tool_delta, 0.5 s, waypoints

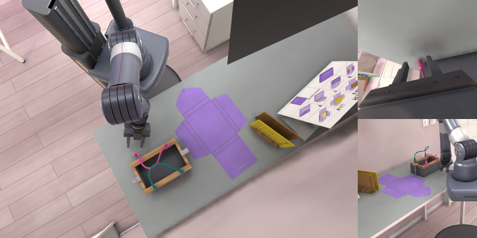R -210 1105 72, -21 76 -62, 96 28 2, 50. Camera 1142, -1 99 17, 100 1 0

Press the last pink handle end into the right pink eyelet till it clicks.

R474504528500501497488
